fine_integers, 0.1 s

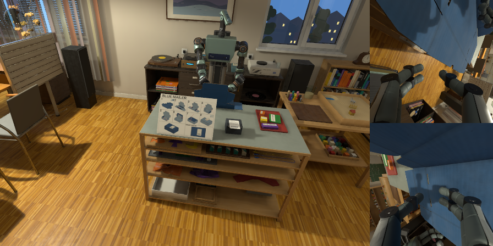R 636 58 858, 4 69 -72, -4 -72 -69, 30, tips 0 -24 146, 12 23 147, -12 23 147. L 431 97 808, 34 -63 -69, 33 -61 72, 30, tips 0 24 146, 12 -23 147, -12 -23 146. Base. Camera 2497 37 1754, -83 -13 -54, -18 98 3
63589,5829,85801,-23741,712,-270,3003,0,-2424,14566,1152,2306,14692,-1151,2272,14695,43125,9651,80821,22750,5838,2451,3002,0,2386,14554,1151,-2347,14658,-1151,-2305,14645,0,0,0

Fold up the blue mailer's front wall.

63593,5828,84599,-23739,711,-264,2978,0,-2436,14570,1151,2244,14727,-1151,2328,14698,44192,9097,80842,22743,5842,2441,3042,0,2395,14552,1151,-2351,14663,-1151,-2315,14640,1,12,-1
